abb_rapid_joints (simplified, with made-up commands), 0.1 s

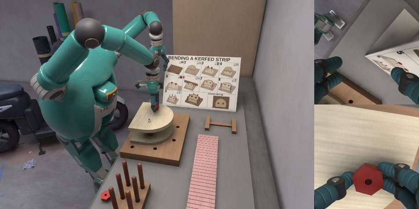R joints 151 31 -121 104 -43 51 140, 397 29 157, 0 1 -100, -36 93 0, 29, tips 0 -23 144, 12 22 146, -12 24 146. L joints 149 105 -111 139 -64 89 105, 299 291 226, 0 1 -100, 69 72 0, 62, tips 0 40 146, 12 -39 147, -12 -39 147. Torso joints 442. Base. Camera 815 -774 739, -38 76 -53, 91 42 -6
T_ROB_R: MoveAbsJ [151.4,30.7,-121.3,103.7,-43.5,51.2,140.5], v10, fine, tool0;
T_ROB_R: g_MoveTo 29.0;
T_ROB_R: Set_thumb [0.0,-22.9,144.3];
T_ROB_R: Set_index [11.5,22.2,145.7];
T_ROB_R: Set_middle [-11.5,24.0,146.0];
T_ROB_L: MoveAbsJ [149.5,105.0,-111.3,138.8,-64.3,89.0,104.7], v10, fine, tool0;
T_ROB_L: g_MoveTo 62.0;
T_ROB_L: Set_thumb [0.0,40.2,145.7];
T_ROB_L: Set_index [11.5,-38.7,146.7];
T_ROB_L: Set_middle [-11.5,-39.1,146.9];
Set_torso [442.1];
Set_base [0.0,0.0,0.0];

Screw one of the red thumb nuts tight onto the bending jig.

T_ROB_R: MoveAbsJ [153.9,28.9,-124.2,103.2,-39.3,48.9,153.4], v150, fine, tool0;
T_ROB_R: g_MoveTo 14.2;
T_ROB_R: Set_thumb [0.0,-3.8,136.5];
T_ROB_R: Set_index [11.5,8.1,141.0];
T_ROB_R: Set_middle [-11.5,8.8,141.1];
T_ROB_L: MoveAbsJ [149.4,105.1,-111.4,138.8,-64.4,89.0,104.6], v10, fine, tool0;
T_ROB_L: g_MoveTo 61.9;
T_ROB_L: Set_thumb [0.0,39.9,145.7];
T_ROB_L: Set_index [11.5,-39.1,146.7];
T_ROB_L: Set_middle [-11.5,-38.8,146.9];
Set_base [0.1,0.0,0.0];
